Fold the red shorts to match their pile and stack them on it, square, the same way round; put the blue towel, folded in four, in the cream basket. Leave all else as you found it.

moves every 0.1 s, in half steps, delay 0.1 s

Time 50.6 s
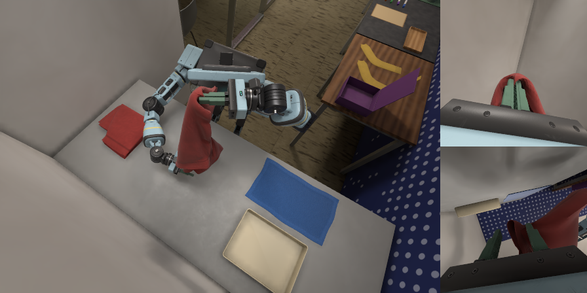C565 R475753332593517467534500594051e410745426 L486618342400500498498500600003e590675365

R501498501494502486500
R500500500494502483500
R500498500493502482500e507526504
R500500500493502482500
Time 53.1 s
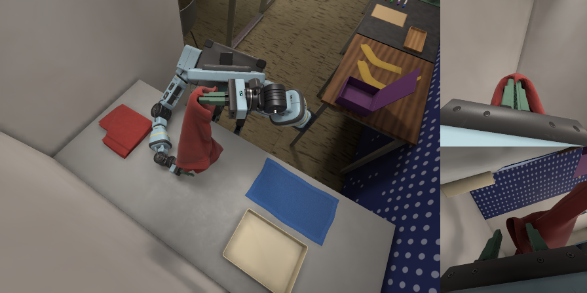C565 R475752333590478464537500593051e417762429 L486618342400500498498500600003e590675365

R496500501500500503500
R492500503501498504500
R489502506503496506500
R486502506503496508500
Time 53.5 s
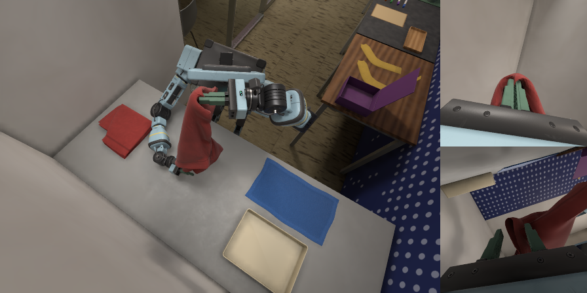C565 R474752333591480464537500593046e416762429 L486618342400500498498500600003e590675365

R485500507503496508500
R485498507504496510500
R483502509503496511500
R482500507502496510500
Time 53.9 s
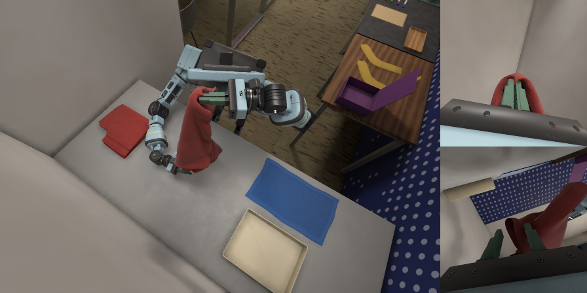C565 R471752334593486466534500594046e414758430 L486618342400500498498500600003e590675365

R483502506503496508500
R483500506504496510500
R483500509504496510500
R485500507503496508500
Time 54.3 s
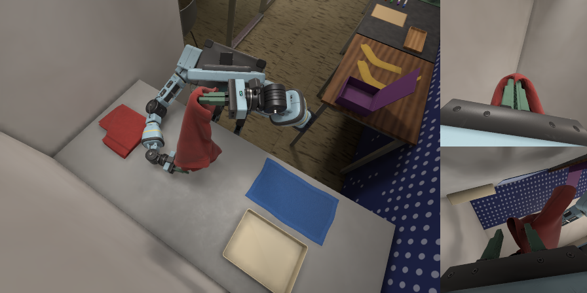C565 R467752336595494469531500595046e411755430 L486618342400500498498500600003e590675365

R489500506502496507500
R492500503500498506500
R494502503501500504500
hold
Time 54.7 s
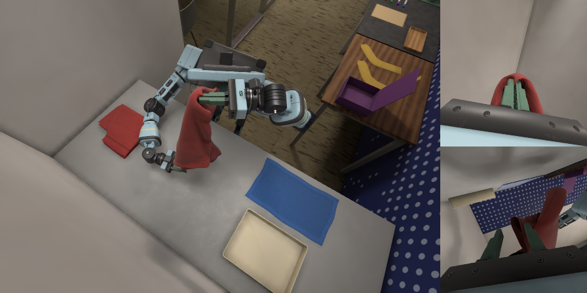C565 R464753337596499471529500596046e410752430 L486618342400500498498500600003e590675365

hold
hold
hold
hold
